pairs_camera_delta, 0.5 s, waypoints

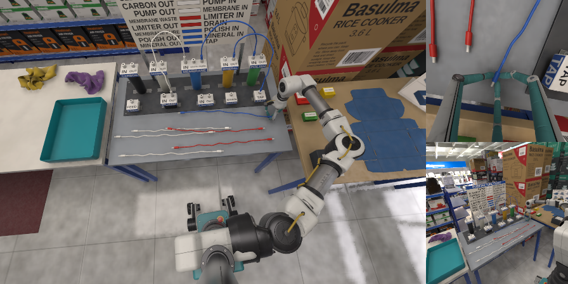R 353 -159 1092, 0 35 94, 22 -91 34, 15, tips 0 -14 199, 10 7 198, -12 8 199. Base. Camera 1735, -1 -36 -93

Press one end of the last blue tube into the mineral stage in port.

position x=-1 y=+1 z=+2 rotation rx=-2.7 ry=+11.0 rz=-4.2 grip=-15 thumb thumb_x=+0 thumb_y=+15 thumb_z=-5 index index_x=-10 index_y=-13 index_z=-5 middle middle_x=+11 middle_y=-13 middle_z=-5 | base forward=+0 left=+0 turn_left=+0.0
